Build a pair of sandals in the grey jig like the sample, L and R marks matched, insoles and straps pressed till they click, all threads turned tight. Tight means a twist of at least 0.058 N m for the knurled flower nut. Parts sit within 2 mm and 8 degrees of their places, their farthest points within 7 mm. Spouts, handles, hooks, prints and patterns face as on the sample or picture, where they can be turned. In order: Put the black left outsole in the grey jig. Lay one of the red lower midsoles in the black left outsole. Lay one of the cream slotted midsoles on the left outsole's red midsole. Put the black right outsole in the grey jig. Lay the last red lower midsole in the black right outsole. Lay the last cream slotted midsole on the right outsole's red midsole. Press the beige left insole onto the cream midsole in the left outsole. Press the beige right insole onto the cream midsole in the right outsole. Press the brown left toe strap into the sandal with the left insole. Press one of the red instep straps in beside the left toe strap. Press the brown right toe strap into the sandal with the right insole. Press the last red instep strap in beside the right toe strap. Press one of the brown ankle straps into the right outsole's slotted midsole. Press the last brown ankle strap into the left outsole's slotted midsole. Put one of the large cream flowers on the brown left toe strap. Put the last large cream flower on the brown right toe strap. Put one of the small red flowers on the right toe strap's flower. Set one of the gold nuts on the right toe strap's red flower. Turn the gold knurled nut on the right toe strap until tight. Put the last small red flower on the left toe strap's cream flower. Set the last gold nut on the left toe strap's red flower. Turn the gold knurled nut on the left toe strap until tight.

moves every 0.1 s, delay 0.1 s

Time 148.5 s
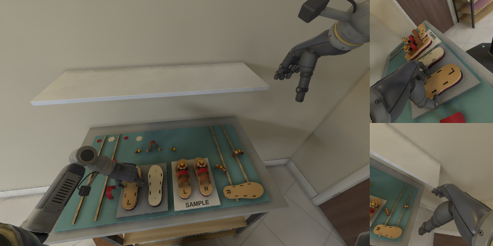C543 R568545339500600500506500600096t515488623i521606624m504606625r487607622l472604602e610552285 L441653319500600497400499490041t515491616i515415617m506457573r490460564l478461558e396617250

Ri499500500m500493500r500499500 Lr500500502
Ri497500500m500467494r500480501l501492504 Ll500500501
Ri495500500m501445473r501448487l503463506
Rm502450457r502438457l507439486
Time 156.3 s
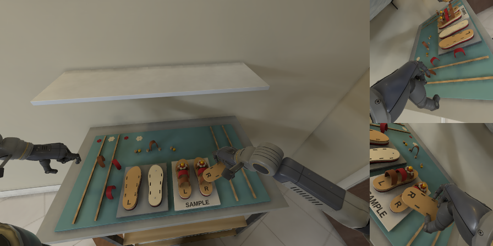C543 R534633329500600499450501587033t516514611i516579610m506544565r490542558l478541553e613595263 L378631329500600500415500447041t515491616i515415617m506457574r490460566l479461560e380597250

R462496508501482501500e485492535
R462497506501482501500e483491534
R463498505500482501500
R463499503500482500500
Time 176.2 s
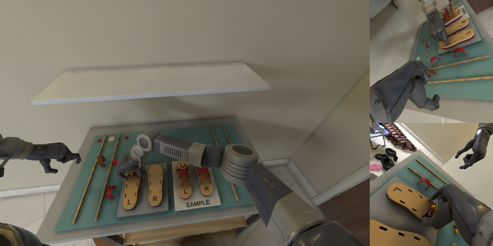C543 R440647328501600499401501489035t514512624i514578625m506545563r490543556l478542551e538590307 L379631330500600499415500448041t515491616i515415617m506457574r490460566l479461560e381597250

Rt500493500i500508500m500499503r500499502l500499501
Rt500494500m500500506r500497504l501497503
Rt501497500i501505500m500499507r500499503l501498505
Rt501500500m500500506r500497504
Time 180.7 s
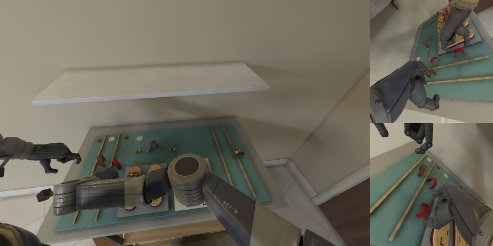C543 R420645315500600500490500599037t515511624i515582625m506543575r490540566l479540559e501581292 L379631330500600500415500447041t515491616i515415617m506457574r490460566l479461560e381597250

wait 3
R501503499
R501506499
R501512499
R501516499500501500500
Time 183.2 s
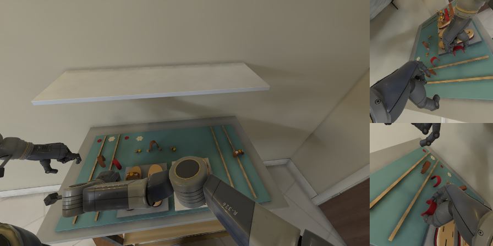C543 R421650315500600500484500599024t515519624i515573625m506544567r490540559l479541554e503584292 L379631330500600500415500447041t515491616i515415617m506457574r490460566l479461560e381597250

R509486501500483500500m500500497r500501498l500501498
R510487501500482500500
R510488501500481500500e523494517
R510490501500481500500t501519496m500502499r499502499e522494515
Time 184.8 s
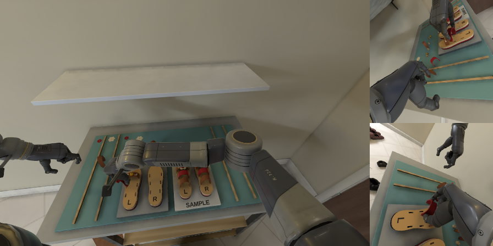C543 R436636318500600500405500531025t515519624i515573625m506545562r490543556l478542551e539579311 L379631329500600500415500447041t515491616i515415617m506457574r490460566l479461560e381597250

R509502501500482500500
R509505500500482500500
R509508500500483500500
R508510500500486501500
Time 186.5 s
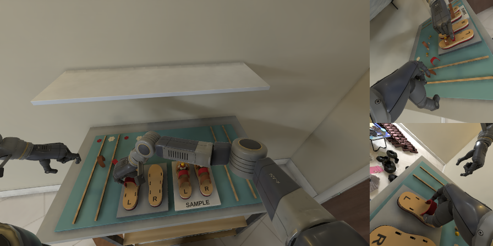C543 R441642319500600500401500489025t515519624i515573625m506545562r490543556l478542551e543586309 L379631329500600500415500447041t515491616i515415617m506457574r490460566l479461560e381597250

R501497498
R500497498e498495501
R500497499
hold
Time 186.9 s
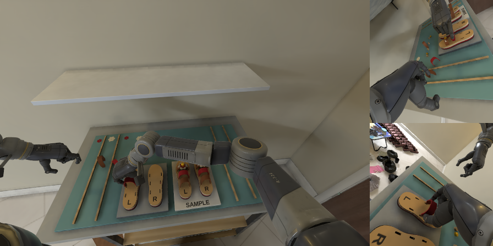C543 R441642319500600501401500488025t515519624i515573625m506545562r490543556l478542551e543586310 L379631329500600500415500447041t515491616i515415617m506457574r490460566l479461560e381597250

hold
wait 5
R501500498
R501501498500500501500
R501502498
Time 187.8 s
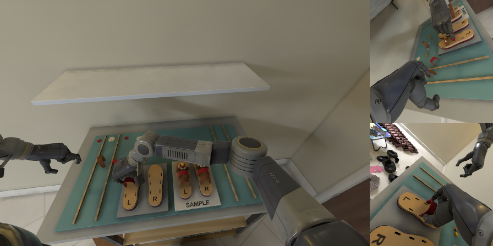C543 R441642319500600501401500488025t515519624i515573625m506545562r490543556l478542551e543585310 L379631329500600500415500447041t515491616i515415617m506457574r490460566l479461560e381597250

R501503499
R501503499
R501503499
R501503499
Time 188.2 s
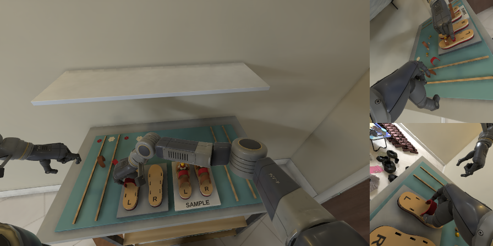C543 R441643319499600501401499488025t515519624i515573625m506545562r490543556l478542551e543586309 L379631329500600500415500447041t515491616i515415617m506457574r490460566l479461560e381597250

R501504499
R501505499
R501505498
R501503498
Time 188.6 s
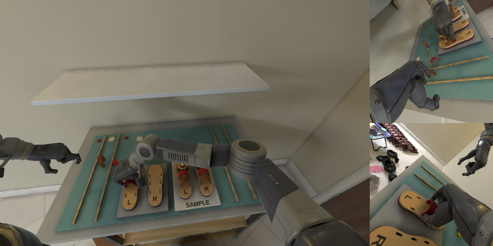C543 R441645319499600501401499488025t515519624i515573625m506545562r490543556l478542551e543587309 L379631329500600500415500447041t515491616i515415617m506457574r490460566l479461560e381597250

hold
hold
R501503499t501523495i503477494
R501506499t503534490i505467489m500499501
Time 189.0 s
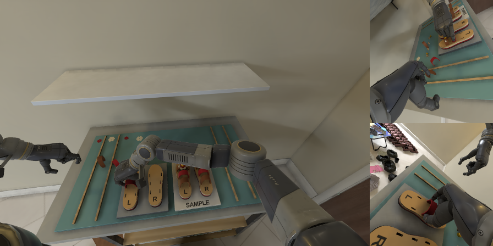C543 R441646319499600501401499488025t515519624i515573625m506545562r490543556l478542551e543588309 L379631329500600500415500447041t515491616i515415617m506457574r490460566l479461560e381597250

R501509499t503535489i506466488
R501512499
R501515496
R502517494t500536488i488469488m500501499
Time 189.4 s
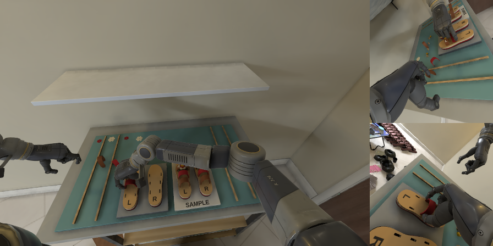C543 R441648320499600501401500489015t517521624i530559623m506545563r490543556l478542551e542589309 L378631330500600500415500447041t515491616i515415617m506457574r490460566l479461560e380597250

R498510497i493497499
Rt505530490i497500501
Ri499500500
R496510505t509530490i500499499
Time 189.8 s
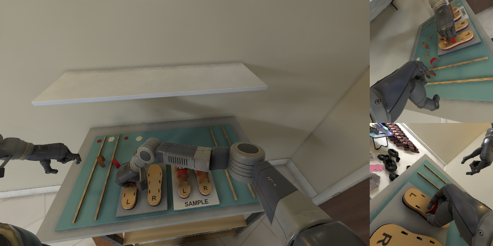C543 R441649319499600502401500487006t509524623i519544617m507546562r490543556l478542551e541590310 L378631330500600500415500447041t515491616i515415617m506457574r490460566l479461560e379597252

R496509505t509529490
R497505503t508520495i499507503m500498503r500499502l501499501
R498500502t507503500i498522508m500497508r500498507l500499503
R498496502t506490502i497532508m500498510r500499505l500498504
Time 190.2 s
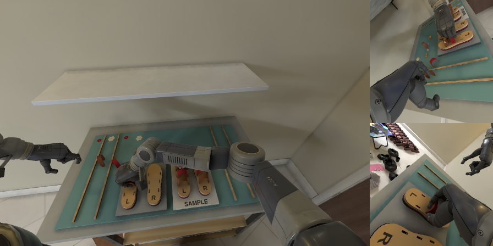C543 R441648319500600502401500486006t509525623i519547618m507546564r490542557l478541552e542589309 L378631330500600500415500447041t515491616i515415617m506457574r490460566l479461560e380597251

R498493503t506499502i496522507r500499503e499493503
R499496503t502491501i496529504m499499506r500500502l500500502e499495502
Rt501491500i496532501m499499505l501500502
Rt500491500i494533499m500499504r500500502
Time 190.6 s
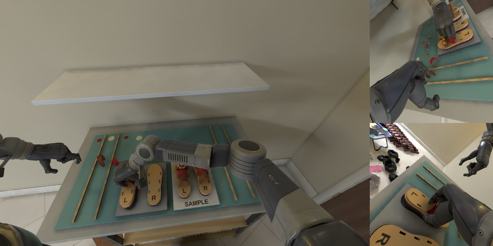C543 R441646319499600501401499487021t515519625i518564625m506545573r490541562l478540556e542587309 L378631330500600500415500447041t515491616i515415617m506457574r490460566l479461560e381597250

R500502502i494534497r500500502l500500502
Ri493529496m500498502r500500502l500500502
Ri493529496r500500502
Ri493530495
Ri493531495
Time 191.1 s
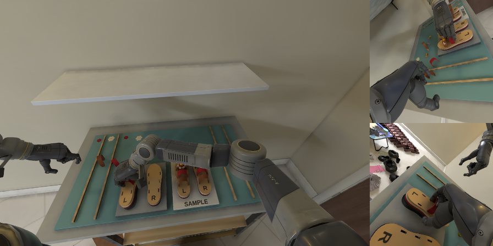C543 R441645319500600501401500486033t515511625i516575625m506544575r490541566l478540559e542587310 L378631330500600500415500447041t515491616i515415617m506457574r490460566l479461560e380597251

Ri493533495m500498501l501499501
Ri493534495
Ri492535494m500497501
hold
Ri492535494
Rm500497500
Ri492536493
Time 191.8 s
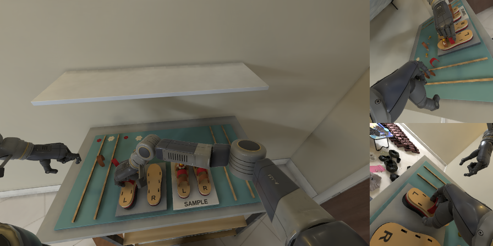C543 R441645319500600501401500486034t515511625i515577625m506543575r490541566l479539560e542587310 L378631330500600500415500447041t515491616i515415617m506457574r490460566l479461560e380597251

hold
Ri493536493m500498500
hold
Ri493537493m500498499
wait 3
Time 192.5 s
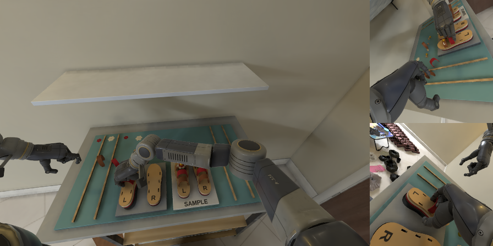C543 R441645319500600501401500486034t515511625i515578626m506543574r490541566l479539560e542587310 L378631330500600500415500447041t515491616i515415617m506457574r490460566l479461560e380597251

hold
Ri494535492m501498500
hold
hold
Ri494535493m500499500
hold
hold
Ri495535493
hold
hold
Ri495534493
Rm499499501
Ri496534493
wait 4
Rm501499502
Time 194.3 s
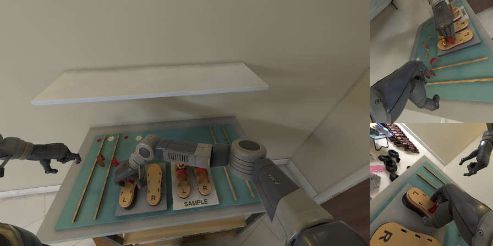C543 R441645319500600501401500487034t515511625i515578625m506543573r490541566l479539560e542587310 L378631330500600500415500447041t515491616i515415617m506457574r490460566l479461560e380597251

Ri495534493
hold
Ri503486504m500500499
Ri504474506m500501500
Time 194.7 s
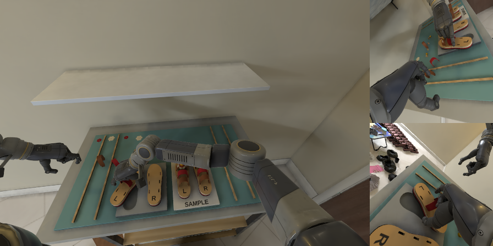C543 R441646319499600501401499488050t515511625i511611619m507542574r490541566l479539560e543587309 L378631329500600499415500447041t515491616i515415617m506457574r490460566l479461560e381597250

Ri504476505
Rm500501500
Ri501495500
Ri500498500m499501500
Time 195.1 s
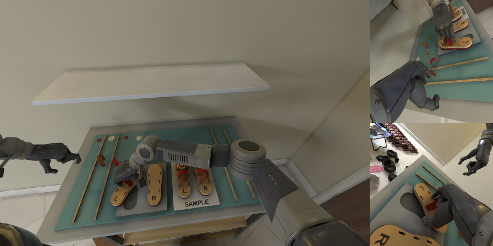C543 R441646319499600501401499488037t515511625i515584626m507543574r490541566l479539560e543588309 L379631329500600500415500447041t515491616i515415617m506457574r490460566l479461560e381597250

R501499499
R501498499
R501494499
R501488499
R501483499
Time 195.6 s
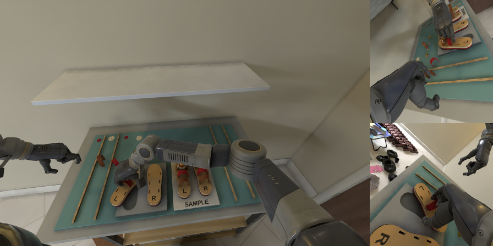C543 R441645319499600501401499488036t515512625i515582626m506544574r490541566l479539560e543587309 L379631329500600500415500447041t515491616i515415617m506457574r490460566l479461560e381597250

R500479499m501499500
R501481499
R501486499
R501492499
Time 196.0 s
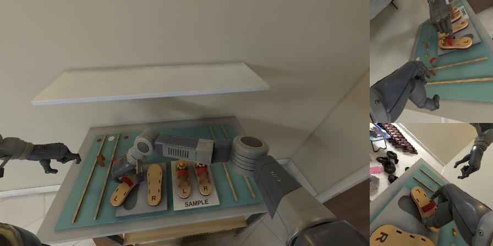C543 R441638319499600501401499488036t515512625i515582626m506543574r490541566l479539560e543584310 L379631329500600500415500447041t515491616i515415617m506457574r490460566l479461560e381597250

hold
hold
hold
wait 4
R500499499500502500500t500499500i500501500
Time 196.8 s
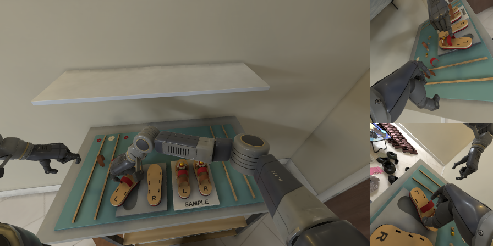C543 R441636319499600501401499488036t515512625i515582626m507543574r490541566l479539560e543583311 L379631329500600500415500447041t515491616i515415617m506457574r490460566l479461560e381597250

R499500499500505500500e498494502
R497501500500509500500e498493502
R496501501500514500500
R495502501500516500500
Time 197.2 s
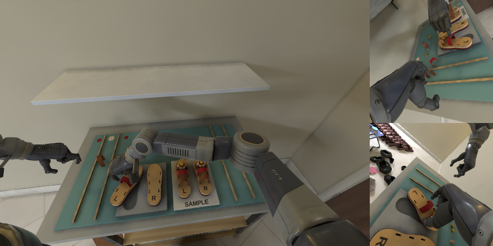C543 R440636320500600500400500498037t515511625i515583626m507543574r490541566l479539560e543581311 L379631329500600500415500447041t515491616i515415617m506457574r490460566l479461560e381597250

R494502501500517500500
R494502502500517500500
R494503501500517500500
R496507501500514500500
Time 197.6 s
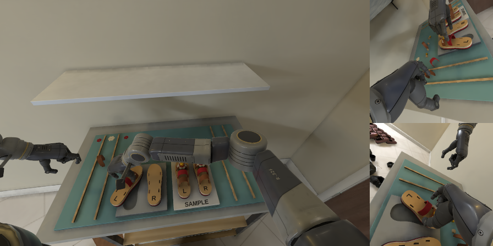C543 R437637321500600500403500523037t515511625i515583626m507543574r490541566l479539560e541580311 L379631329500600500415500447041t515491616i515415617m506457574r490460566l479461560e381597250

R497511500500510500500
R499515500500506499500
R500516499t500504500i500496500e495503498
R501512499i500495500e497504498
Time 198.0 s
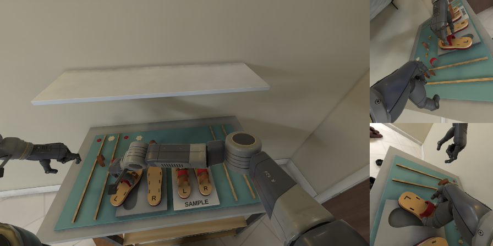C543 R436643321501600500407501536037t515511625i515583626m507543574r490541566l479539560e538581311 L379631329500600500415500447041t515491616i515415617m506457574r490460566l479461560e381597250

R501507499t500504500e499505498
Rt500504500i500495500e499502499
R501500499i500495500
Rt500504500i500495500
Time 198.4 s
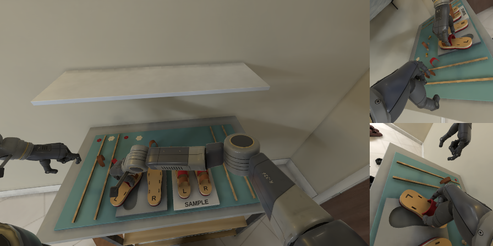C543 R436646321501600500407501536029t515516625i515576626m507543574r490541566l479539560e538582310 L379631329500600500415500447041t515491616i515415617m506457574r490460566l479461560e381597250

Rt500504500i500499500
Ri500495499
Rt500511498i501488498m500500498r500500498l500501498
Rt501518496i502481496m500500497r500500497l501500497
Rt501520495i502479495m500500497r500500497l501500497
Rt501521495i502478494m500500497r500500497l501500497
Ri503478495m500500497r500500497
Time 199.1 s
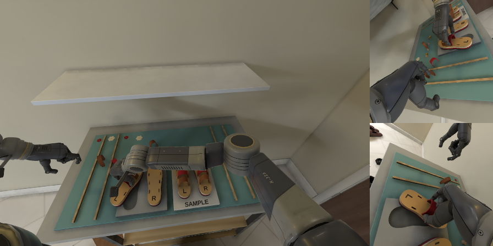C543 R436646321501600500407501536025t515519624i515574625m507543572r490540563l479539557e538582310 L379631329500600500415500447041t515491616i515415617m506457574r490460566l479461560e381597250

Rm500500497r500500497l500500498
Rm500500497r500500497l500500498
hold
Rm500500497r500501497l500501498
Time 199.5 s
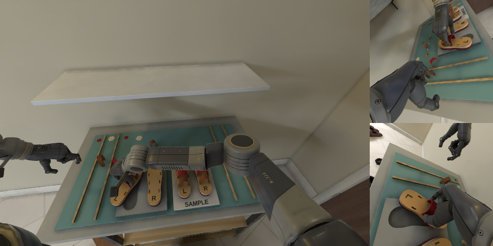C543 R436646321501600500407501536025t515519624i515573626m507543568r490540560l479539554e538582310 L379631329500600500415500447041t515491616i515415617m506457574r490460566l479461560e381597250

hold
R501499498m500500497
Rm500501498r500501499l500501499
R501499498
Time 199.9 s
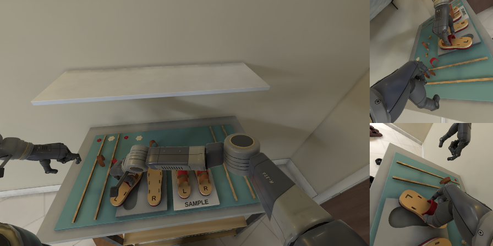C543 R436646321501600500407501536025t515519624i515573626m507543564r490541557l479540552e538582310 L379631329500600500415500447041t515491616i515415617m506457574r490460566l479461560e381597250

hold
Rm500501499r499501499l500501499
hold
R501498499
R501496499
R501495499500499500500
R502493499500496501500
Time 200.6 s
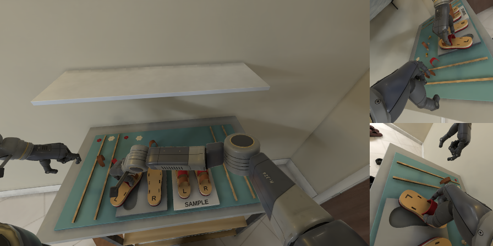C543 R436645321501600500407501536026t515519624i515573626m507545562r490542556l478542551e538582310 L379631329500600500415500447041t515491616i515415617m506457574r490460566l479461560e381597250

R504494498500492501500
R506496498500487500500
R507498498500484500500
R507498497500482500500e504502500
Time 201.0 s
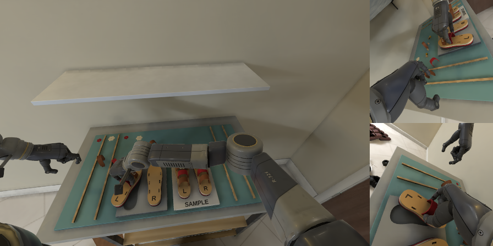C543 R437644321500600500403501524026t515519624i515573626m507545562r490542556l478542551e540582310 L379631329500600500415500447041t515491616i515415617m506457574r490460566l479461560e381597250

R506498496500482501500e502503500
R506499497500483501500e501505499
R506500498500486500500
R505499498501490500500
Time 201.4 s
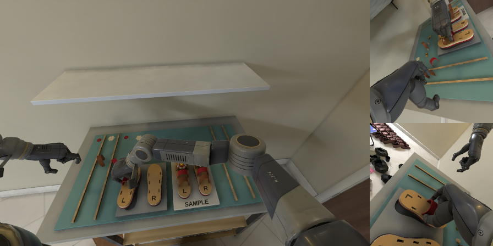C543 R439643320500600500400500499026t515519624i515573626m507545562r490542556l478542551e542584310 L379631329500600500415500447041t515491616i515415617m506457574r490460566l479461560e381597250

R503499498501494500500
hold
hold
R501499499500500500500
